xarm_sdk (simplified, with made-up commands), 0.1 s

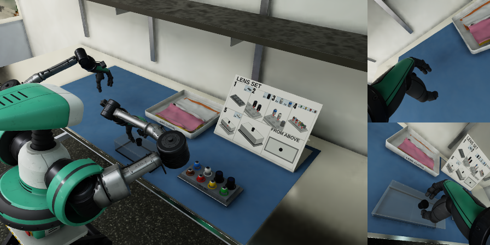R 445 -3 104, 5 0 -100, 98 -18 5, 38, tips 15 21 124, 24 74 125, 6 74 125, -10 40 66, -21 39 59. L 566 379 171, -1 1 -100, -97 -26 1, 59, tips 15 -10 125, 24 -83 126, 6 -84 125, -10 -40 66, -21 -39 60. Base. Camera -241 -873 906, 62 55 -55, 66 -75 0
right.set_servo_cartesian([445.2, -2.5, 104.2, 177.3, -0.6, 79.9])
right.set_gripper_position(339)
right.move_thumb(15.1, 20.9, 124.2)
right.move_index(23.8, 74.2, 124.9)
right.move_middle(6.3, 74.2, 124.9)
right.move_ring(-9.9, 40.4, 65.8)
right.move_little(-21.3, 39.1, 59.4)
left.set_servo_cartesian([566.0, 379.2, 170.5, 179.6, 0.5, -75.1])
left.set_gripper_position(521)
left.move_thumb(14.8, -9.8, 124.6)
left.move_index(23.9, -83.3, 126.0)
left.move_middle(6.3, -84.1, 125.4)
left.move_ring(-9.7, -40.5, 65.9)
left.move_little(-21.1, -38.9, 59.6)
base.move(0.0, 0.0, 0.0)

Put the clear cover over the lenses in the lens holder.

right.set_servo_cartesian([445.5, -2.4, 94.8, 177.3, -0.6, 79.8])
right.set_gripper_position(258)
right.move_thumb(16.1, 28.9, 123.2)
right.move_index(23.8, 70.2, 124.9)
right.move_middle(6.3, 70.2, 123.9)
right.move_ring(-9.9, 40.4, 63.8)
right.move_little(-21.3, 39.1, 57.4)
left.move_thumb(14.8, -9.6, 124.6)
left.move_index(23.9, -82.7, 126.0)
left.move_middle(6.3, -84.3, 125.5)
left.move_ring(-9.7, -40.3, 65.2)
left.move_little(-20.8, -38.8, 59.6)
base.move(-0.2, -0.1, 0.0)
